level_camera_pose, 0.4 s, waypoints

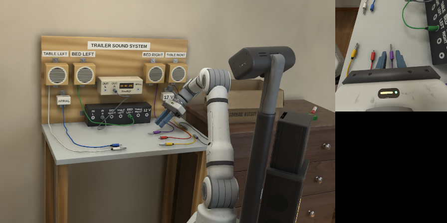R 21 636 1783, -61 71 -36, -52 -1 86, 26. Base. Camera 686, 3 31 95, 100 -9 0
R505659696439571464448499586026 B500500500

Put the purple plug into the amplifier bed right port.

R504667695
